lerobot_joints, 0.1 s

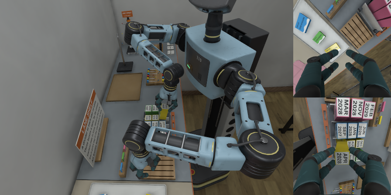R joints 107 6 -101 122 -88 82 -44, 291 27 989, 19 -8 -98, 91 -36 20, 31, tips 19 -23 130, 19 24 130, -19 24 131, -19 -23 131. L joints 101 63 -99 101 -85 90 -119, 479 308 1017, 0 0 -100, -92 -40 0, 17, tips 19 16 131, 19 -16 131, -19 -17 131, -19 16 131. Torso joints 725. Base. Camera 490 596 1656, -14 -70 -70, -95 30 -12
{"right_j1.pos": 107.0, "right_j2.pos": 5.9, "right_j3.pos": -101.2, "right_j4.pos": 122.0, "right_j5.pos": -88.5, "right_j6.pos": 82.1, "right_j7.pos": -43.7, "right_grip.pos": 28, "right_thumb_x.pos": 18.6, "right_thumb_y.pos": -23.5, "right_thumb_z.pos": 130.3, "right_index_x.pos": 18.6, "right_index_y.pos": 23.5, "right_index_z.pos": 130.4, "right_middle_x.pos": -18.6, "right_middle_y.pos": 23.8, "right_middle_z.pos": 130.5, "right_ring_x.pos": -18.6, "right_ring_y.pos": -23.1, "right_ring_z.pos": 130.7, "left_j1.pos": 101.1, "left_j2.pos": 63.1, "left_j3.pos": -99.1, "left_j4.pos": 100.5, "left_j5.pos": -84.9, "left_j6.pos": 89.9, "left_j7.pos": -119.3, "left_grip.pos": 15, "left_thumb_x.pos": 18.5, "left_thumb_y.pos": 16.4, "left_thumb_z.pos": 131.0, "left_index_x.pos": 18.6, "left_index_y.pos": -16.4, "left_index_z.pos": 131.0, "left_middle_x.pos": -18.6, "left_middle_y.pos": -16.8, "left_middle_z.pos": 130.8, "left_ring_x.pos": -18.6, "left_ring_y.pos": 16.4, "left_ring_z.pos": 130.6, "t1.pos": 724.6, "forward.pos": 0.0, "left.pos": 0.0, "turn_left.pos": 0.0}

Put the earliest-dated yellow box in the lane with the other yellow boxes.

{"right_j1.pos": 103.6, "right_j2.pos": 4.1, "right_j3.pos": -106.7, "right_j4.pos": 121.4, "right_j5.pos": -94.2, "right_j6.pos": 78.8, "right_j7.pos": -41.4, "right_grip.pos": 15, "right_thumb_x.pos": 18.6, "right_thumb_y.pos": -17.8, "right_thumb_z.pos": 128.8, "right_index_x.pos": 18.6, "right_index_y.pos": 13.4, "right_index_z.pos": 127.6, "right_middle_x.pos": -18.6, "right_middle_y.pos": 13.3, "right_middle_z.pos": 127.7, "right_ring_x.pos": -18.6, "right_ring_y.pos": -12.4, "right_ring_z.pos": 127.8, "left_j1.pos": 101.1, "left_j2.pos": 63.1, "left_j3.pos": -99.1, "left_j4.pos": 100.6, "left_j5.pos": -84.9, "left_j6.pos": 89.9, "left_j7.pos": -119.3, "left_grip.pos": 15, "left_thumb_x.pos": 18.5, "left_thumb_y.pos": 16.1, "left_thumb_z.pos": 130.5, "left_index_x.pos": 18.6, "left_index_y.pos": -16.7, "left_index_z.pos": 131.1, "left_middle_x.pos": -18.6, "left_middle_y.pos": -16.1, "left_middle_z.pos": 130.7, "left_ring_x.pos": -18.6, "left_ring_y.pos": 15.8, "left_ring_z.pos": 130.5, "t1.pos": 724.6, "forward.pos": 0.1, "left.pos": 0.1, "turn_left.pos": 0.0}
